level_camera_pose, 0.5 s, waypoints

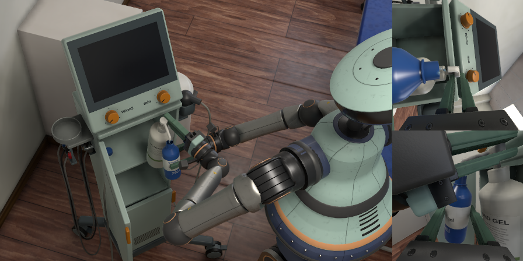R -8 1472 990, -90 2 -43, -42 21 88, 53. L -19 1365 1076, -71 -18 68, 11 -98 -15, 11. Camera 2414, 4 80 60, 100 -5 0
R498868498410502457458521588053 L495841519429482568511402485011

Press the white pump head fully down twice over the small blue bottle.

R498868498410502457458521588048 L495844519429484568509401486000
